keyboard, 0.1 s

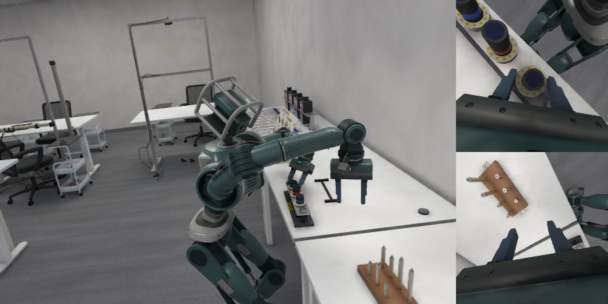R 314 479 873, 1 100 1, -95 1 32, 55. L 237 666 1400, -49 79 -36, -59 0 81, 55. Base. Camera 747, -3 32 95, 99 11 0

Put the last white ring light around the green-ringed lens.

L> z9
